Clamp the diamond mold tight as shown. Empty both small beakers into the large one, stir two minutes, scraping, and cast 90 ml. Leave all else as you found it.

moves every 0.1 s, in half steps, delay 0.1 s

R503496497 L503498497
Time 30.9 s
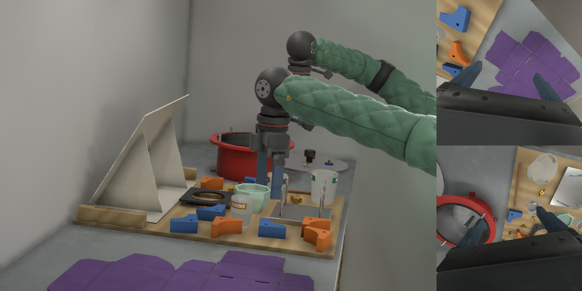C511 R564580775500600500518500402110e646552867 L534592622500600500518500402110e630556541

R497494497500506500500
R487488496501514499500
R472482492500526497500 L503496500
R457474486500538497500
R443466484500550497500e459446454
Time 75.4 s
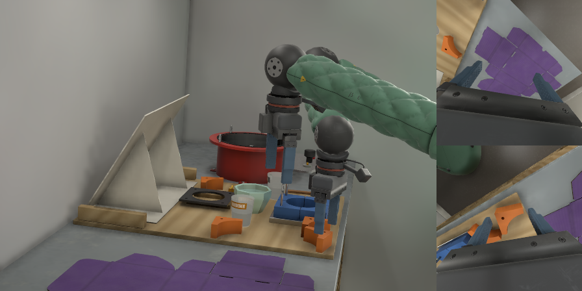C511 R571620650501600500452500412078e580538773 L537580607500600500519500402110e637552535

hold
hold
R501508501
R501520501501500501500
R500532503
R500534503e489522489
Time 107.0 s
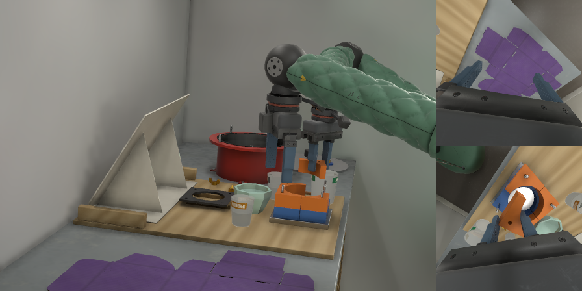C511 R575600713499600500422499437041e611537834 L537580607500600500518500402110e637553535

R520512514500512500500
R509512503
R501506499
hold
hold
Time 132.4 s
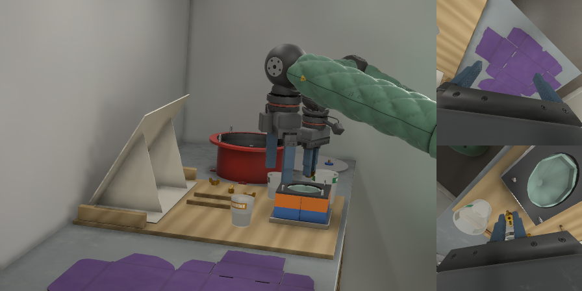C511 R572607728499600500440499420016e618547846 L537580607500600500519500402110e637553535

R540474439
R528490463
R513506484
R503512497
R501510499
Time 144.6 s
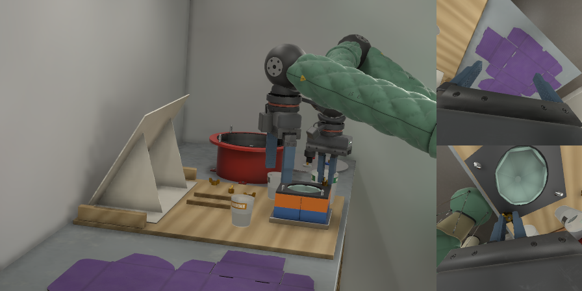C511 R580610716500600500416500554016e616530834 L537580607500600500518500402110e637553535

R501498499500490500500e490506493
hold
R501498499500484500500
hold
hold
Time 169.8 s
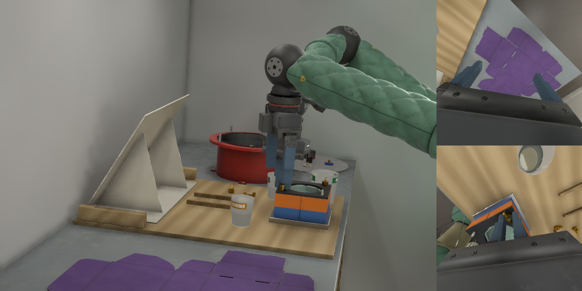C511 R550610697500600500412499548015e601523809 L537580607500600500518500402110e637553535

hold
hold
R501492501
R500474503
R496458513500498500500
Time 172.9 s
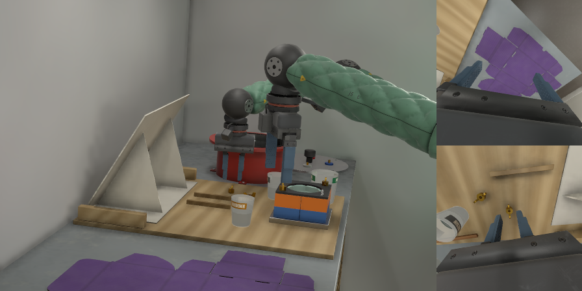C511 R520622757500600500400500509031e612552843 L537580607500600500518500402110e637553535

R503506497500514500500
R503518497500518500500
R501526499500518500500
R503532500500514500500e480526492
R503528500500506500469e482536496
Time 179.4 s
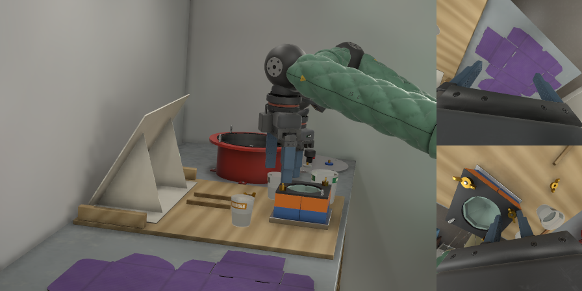C511 R557608721501600500438500579032e611537834 L537580607500600500518500402110e637553535

R537498497500474500500
R525498483500474500500e487498485
R515496470500472500500
R501496465500472500500
R490498465500474500500
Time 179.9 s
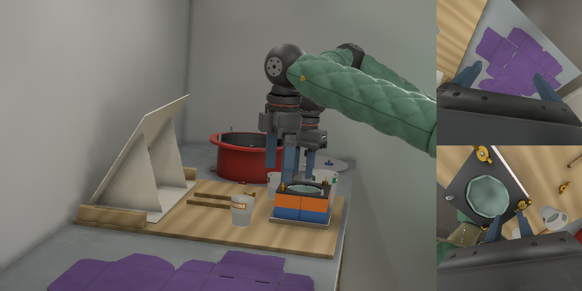C511 R564608719500600500422500562033e612538835 L537580607500600500518500402110e637553535

R480498472500474500500
R473498482500474500500
R472496500500472500500
R475498514500474500500e490512496
R482498530499474501500
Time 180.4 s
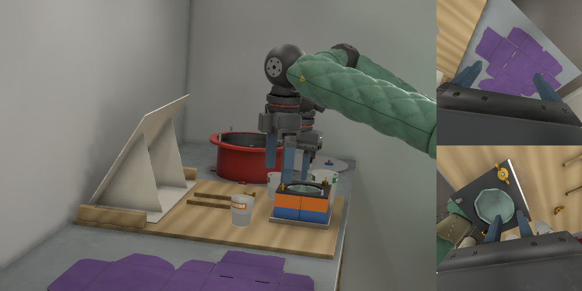C511 R559608714501600501409500542032e606539830 L537580607500600500518500402110e637553536

R492496537499474501500
R503496545499472501500
R513498547501474501500
R524498541501474501500
R530498527500474500500
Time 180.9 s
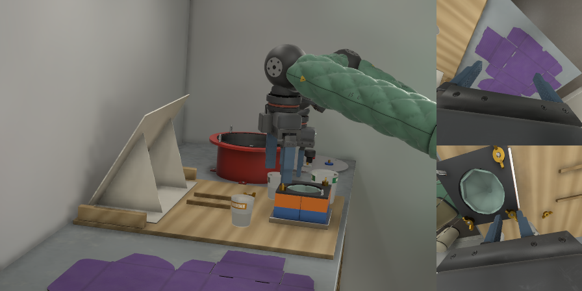C511 R557608723500600500402500519032e611543837 L537580607500600500519500402110e637553535

R533496510500474500500e506504508
R532498495501474499500
R527496479501474499500
R520498469500474500500
R507498465500474500500
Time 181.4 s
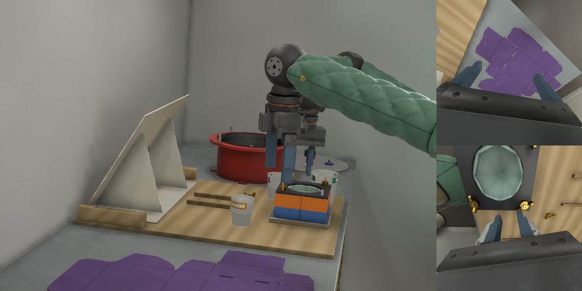C511 R564608725500600500400500496033e613545841 L537580607500600500518500402110e637553535

R498498465500472500500
R486498472500472500500
R477496483500474500500
R472496500500474500500
R469498514499474501500e491512497
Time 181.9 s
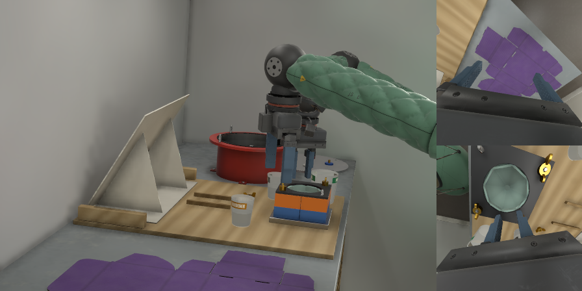C511 R562608718500600501404500472032e608544835 L537580607500600500518500402110e637553536

R472498529499474501500e500514508
R476498538500474500500
R488498544500476500500
R499498544501476501500
R513496535501474501500
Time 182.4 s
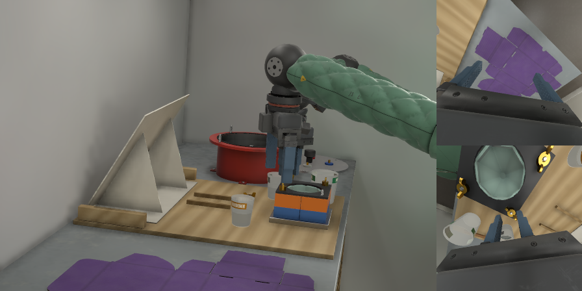C511 R556608724500600500413500450032e610548839 L537580607500600500519500402110e637553535

R523496522501474501500
R530496507500474500500
R534498494500474500500e497502497
R532498481500474500500e490492485
R527496470501474499500e480492478
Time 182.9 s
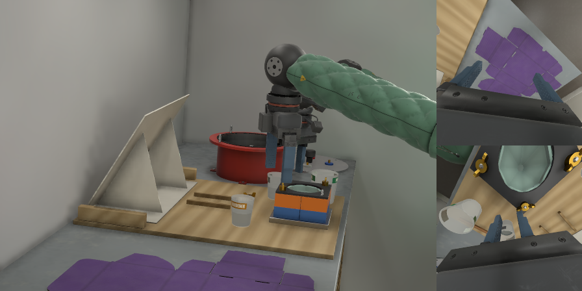C511 R561608729499600500427499432033e614551844 L537580607500600500519500402110e637553535

R515496467501472499500
R501498467500472500500
R486498475500474500500
R473498482500474500500
R463498495500474500500
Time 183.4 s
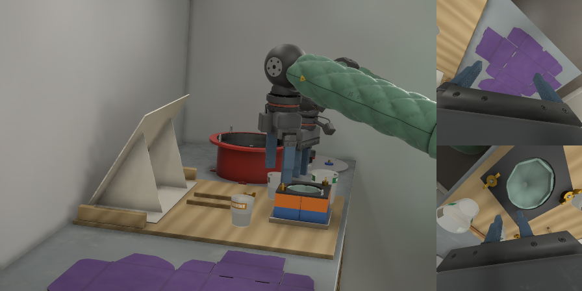C511 R562608723500600500445500416032e610550840 L537580607500600500518500402110e637553536

R458498506499474501500e484508487
R462496519499474501500
R472496523500476500500
R496498501500484500500
R518498476
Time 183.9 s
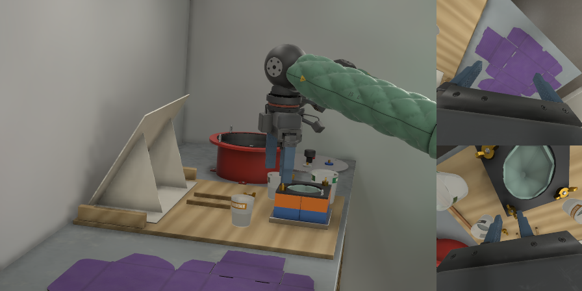C511 R553608725500600500466500406032e608552839 L537580607500600500519500402110e637553535

R521504473
R511508486501500501468
R503508497
hold
hold
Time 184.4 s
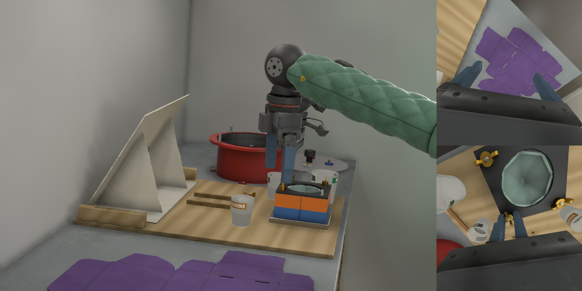C511 R556610721500600501469500405016e606552837 L537580607500600500518500402110e637553535

hold
R501500499
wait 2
R501500499497546500500e497494492
R501500499497590500500
R501500499497614500500e500484492
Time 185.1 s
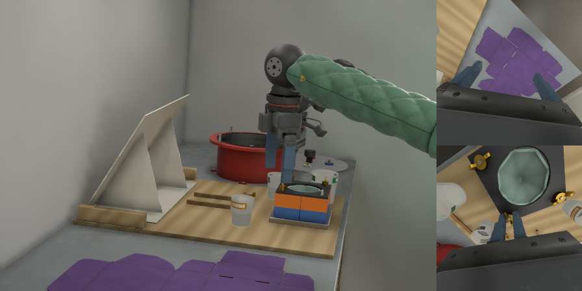C511 R555610721500600500450499413016e606551837 L537580607500600500518500402110e637553535

R501500499500614500500
R500500497500614500500e497478486
R500500497500616500500
R500500497500616500500e498476484
R500500497501616501500
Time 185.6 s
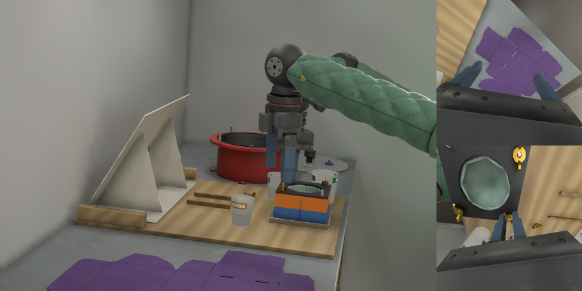C511 R555610721500600500400500496015e608546836 L537580607500600500518500402110e637553536

R500500497501616501500e497476483
R500500497501614501500e498474484
R499500499499614501500
R499500499499616501500e500474483
R500500500500614500500
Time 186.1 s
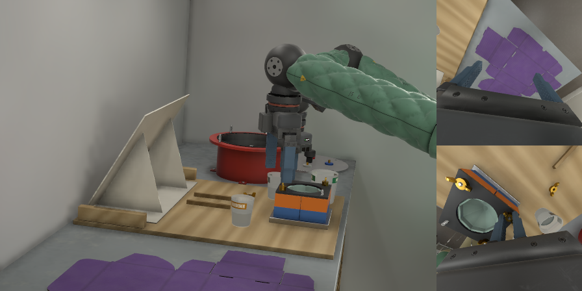C511 R555610721500600500444500583015e610539834 L537580607500600500518500402110e637553536

R500500500501616501500e501470479
R500500500501618501500
R500500500500614500500e501470479
R500500500500590500500
R500500500500562500500
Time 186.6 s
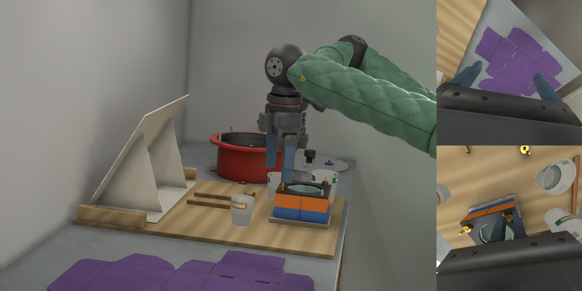C511 R555610721501600501536499593017e612531831 L537580607500600500518500402110e637553536

R503498500500482500500
hold
hold
hold
hold
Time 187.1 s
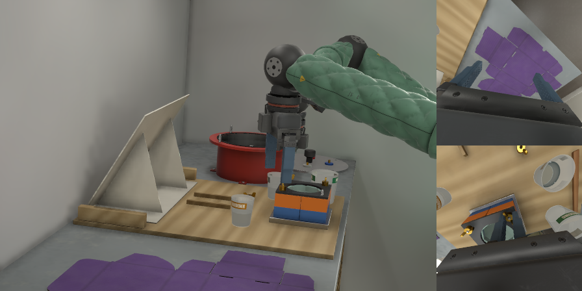C511 R555610721501600501534499594015e612531831 L537580607500600500518500402110e637553535

R501498499500498500513
hold
hold
hold
R503490500
R501474501e498490490
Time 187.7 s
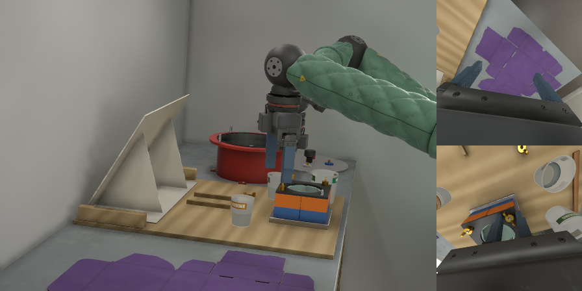C511 R555610721501600501533499594028e612531831 L537580607500600500518500402110e637553535

R494458509499496501500
R478448523499484501500
R458454543500474500503
R441474560500462500500
R433500569499458501500e493536518
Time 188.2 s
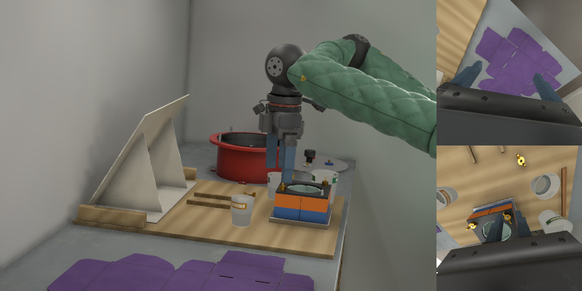C511 R551601726500600500524500597028e615531834 L537579607500600500518500402110e637553535

R434524567499458501500
R444536557500464503500
R457550544500472503500
R471556530499480501500
R483562517500488500500
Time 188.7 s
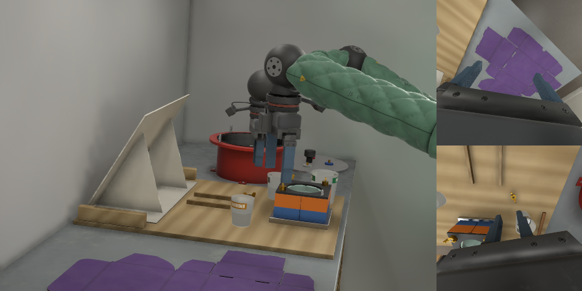C511 R535608741500600499491501600031e615541840 L537580607500600500518500402110e637553535

R492560509501492501500e475542497
R497550503e476546499
R501530501
R503512500500500500500
hold
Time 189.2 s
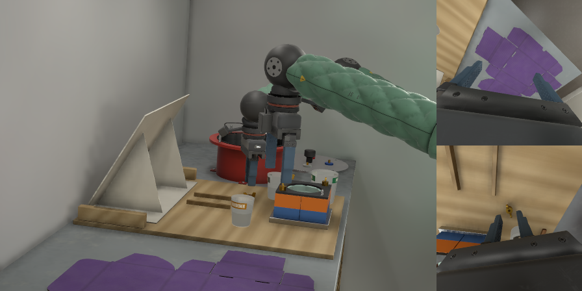C511 R532622744500600499484501599031e612550842 L537580607501600500518500402110e637553535

R503496497
hold
R501500499500498500500
R503504500500492500500
R504512499500488500500
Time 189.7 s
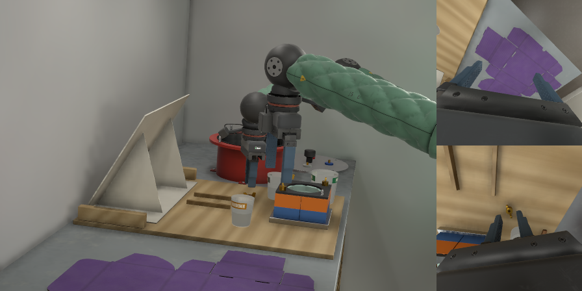C511 R532622744500600499484501599031e612551842 L537580607500600500518500402110e637553535

R503522497501486501500
R503530497501490501500
R503532497
R503524500500498500469
R503512500
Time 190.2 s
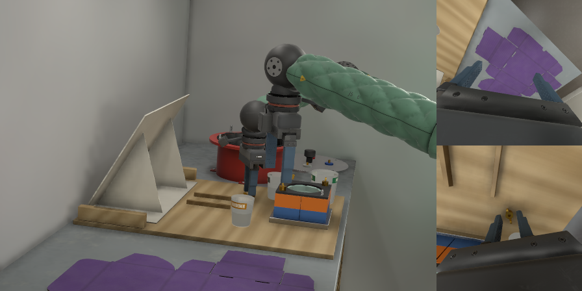C511 R532629744499600500475500597031e611553842 L537580607500600500518500402110e637553535

R504502499
hold
hold
R501498499
hold
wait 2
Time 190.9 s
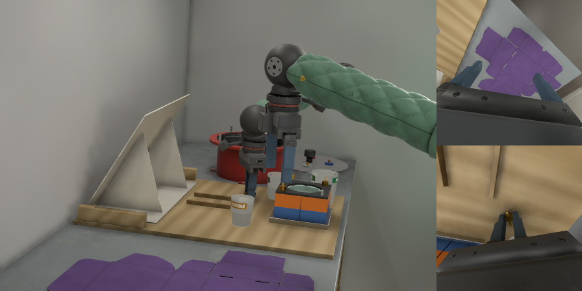C511 R532631744500600500475500597016e610554842 L537580607500600500518500402110e637553535

R501476499
R503452497e496480487
R506420494500498500500
R513402487500492500500
R527398470500480500500
R541410450501468499500e490462470
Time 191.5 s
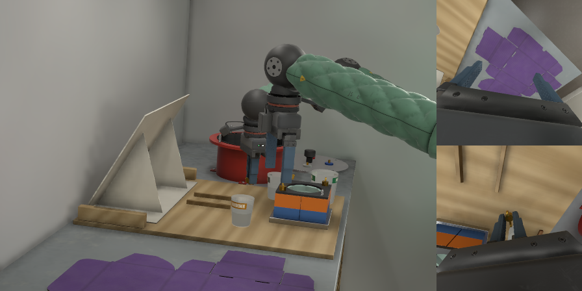C511 R533617743500600499472501596016e612549842 L537580607500600500518500402110e637553535

R554430430501456499500
R567450417500446500500
R570468414500442500500
R573474412500440500500e468478452
R574476410500440500500e467476448
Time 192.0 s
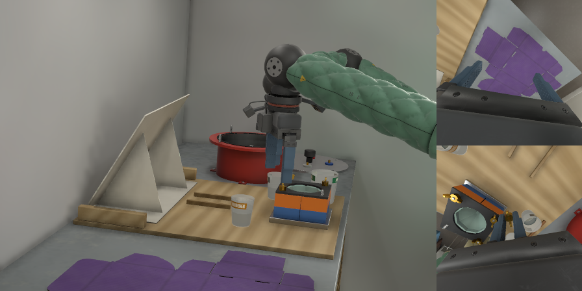C511 R547601726500600500437500578016e610542836 L537580607501600500519500402110e637553535

R576474409500440500500e466478444
R576476409499440499500e463484441
R571476410499442499500e463482438
R566482419499446499500e463488438
R560494427500452500500e464494442
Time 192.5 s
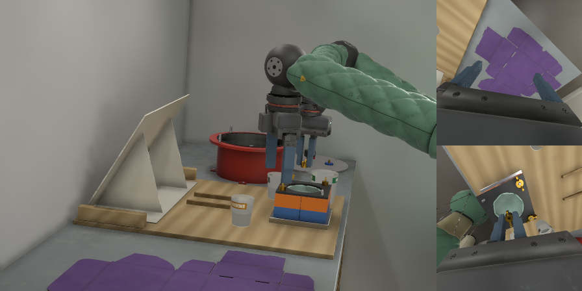C511 R565596703500600500406500535016e603535823 L537580607500600500518500402110e637553535

R542520452500466500500e468508458
R525542471500480500500e470518471
R511544491499492499500e477524486
R504532499
R501522501
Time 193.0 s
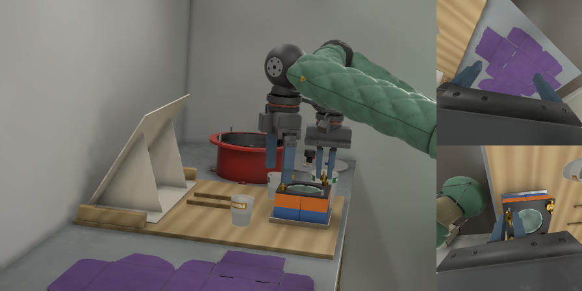C511 R574602691500600500400500508016e597535815 L537580607500600500518500402110e637552535

R501514501
hold
hold
hold
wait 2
R503498503
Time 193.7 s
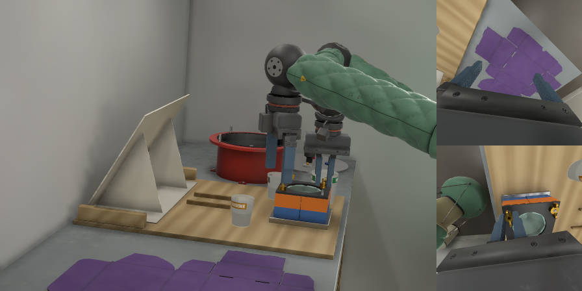C511 R574605691500600500400500508016e596537815 L537580607500600500518500402110e637553535

hold
hold
R501498501
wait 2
R503500500
R503502500
R501506501
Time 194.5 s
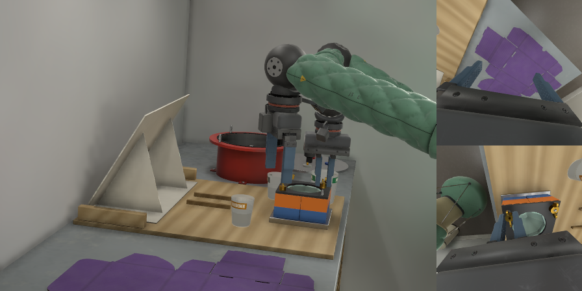C511 R574606691500600500400500508016e597537815 L537580607500600500518500402110e637553535

R501506501
R501508501
R503508500
R503510500
R501508501
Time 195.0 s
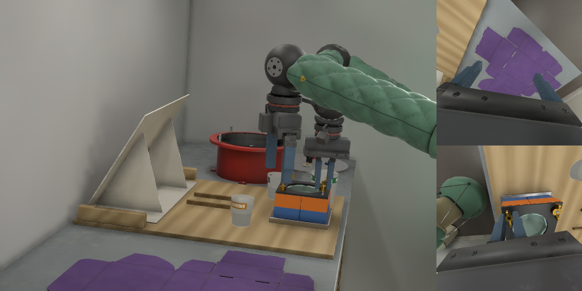C511 R574608691500600500400500508016e596538815 L537580607500600500518500402110e637553535

R501508501
R501508501
R501498501
hold
hold
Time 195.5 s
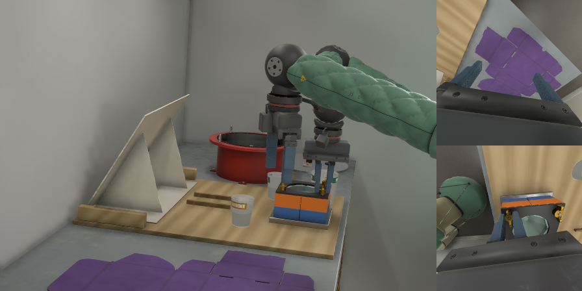C511 R574610691500600500400500508016e595539815 L537580607500600500518500402110e637552535

hold
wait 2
R503498500501538501500
R503498500501576501500e501480487
R503498500500596503500
R501498501500592503516e506474486
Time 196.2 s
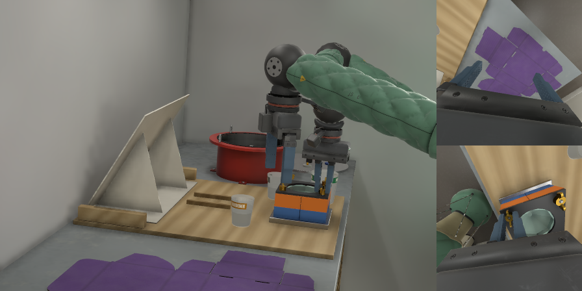C511 R574610691500600500409500542016e596537814 L537580607500600500518500402110e637552535

R501498501500558500500
R501498501500524500500
hold
hold
R503488500
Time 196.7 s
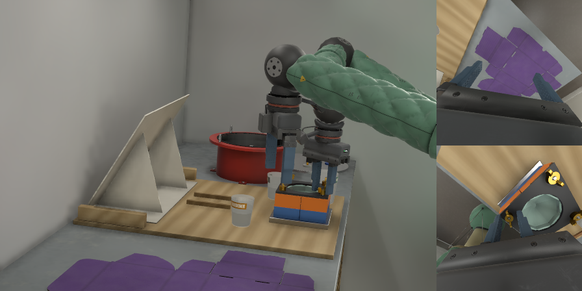C511 R574610691499600500429499571032e598533814 L537580607500600500518500402110e637552535

R503480500
R507482496
R513492496500498500500
R523498505500488500500
R531498517500478500500
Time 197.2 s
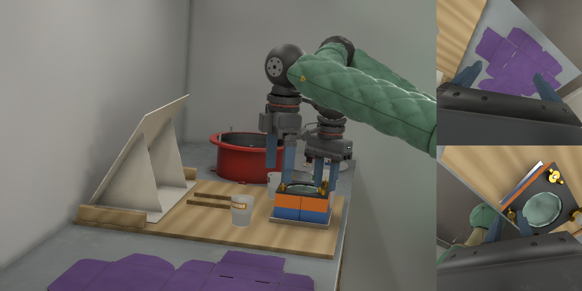C511 R576607691499600500428499570032e598532813 L537580607500600500518500402110e637552535

R538498515500474500500
R537498502500474500500e496506499
R528498486500474500500e489502483
R520498474500474500500e483504472
R507498467500472500500e474508463
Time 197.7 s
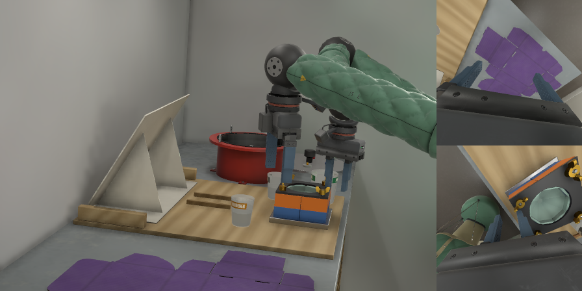C511 R583607691499600500414499552033e599532815 L537580607500600500518500402110e637552535

R494498466500474500500e473510462
R483498469499474499500e473514468
R476498479500474500500
R472498495500472500500
R475498512500472500500
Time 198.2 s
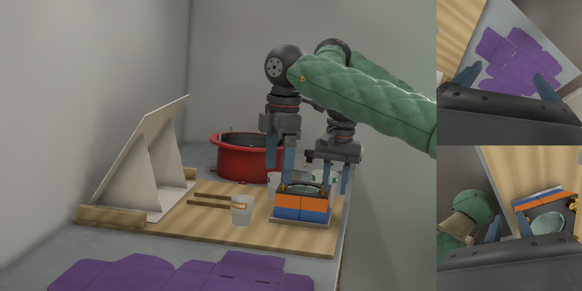C511 R579608684499600500405499530032e595533808 L537580607500600500518500402110e637553535

R479498527500474500500
R485498538499474501500
R495498545499474501500
R505498549500474500500
R517498545500474500500e514516534
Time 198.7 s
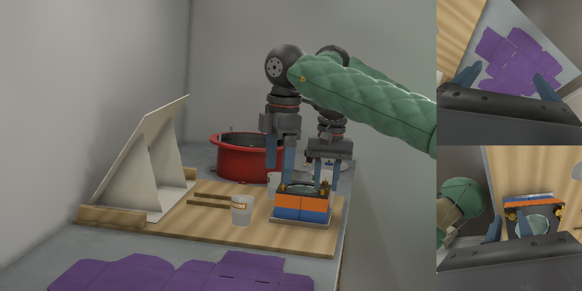C511 R576608692499600500400499506032e595539815 L537580607500600500519500402110e637553535

R526496534500474500500
R531496514501474501500
R533498501500474500500
R530498484500474500500
R524498473501474499500
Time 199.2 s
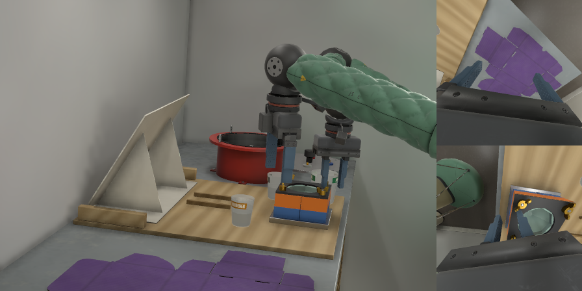C511 R582608697499600499401499483032e599541822 L537580607500600500518500402110e637552535

R512498465501474499500
R502498463500474500500
R490498470500474500500
R480498483500474500500e483508478
R472498497500474500500
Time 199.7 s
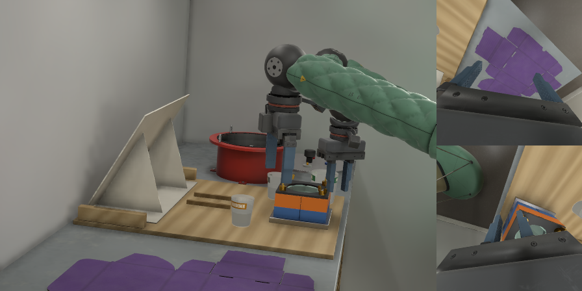C511 R582608689500600500408500461032e594541814 L537580607500600500518500402110e637553535

R468498510499472501500
R466498526499474501500
R471498536500474500500
R479498544500474500500
R491498544500474500500
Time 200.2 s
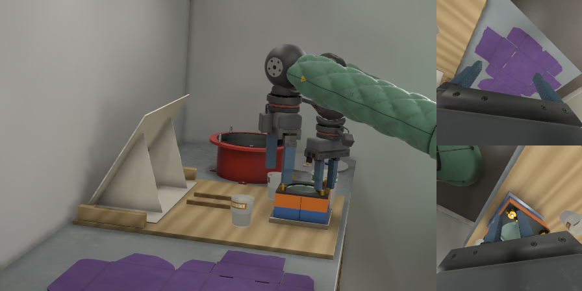C511 R575608693500600500420500440032e594545817 L537580607500600500519500402110e637553535

R507496538499474501500
R519496527500474500500e509512520
R530498512500474500500e503506508
R534498500501474501500
R535498487501474501500
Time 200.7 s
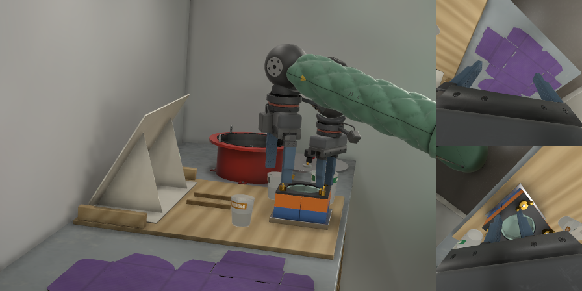C511 R577608700500600499436499423032e598549825 L537580607500600500518500402110e637552535

R531498477501474499500
R520498469500472497500
R505498469500472500500
R488498475500474500500
R477498480500474500500e481508476
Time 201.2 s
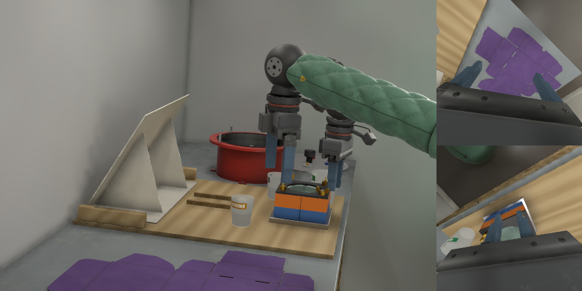C511 R582608694500600500457500410032e594549820 L537580607500600500518500402110e637552535

R463498489499474499500e486512483
R458498500499474501500
R459498513499474501500
R468498519500476500500
R496496501500484500500
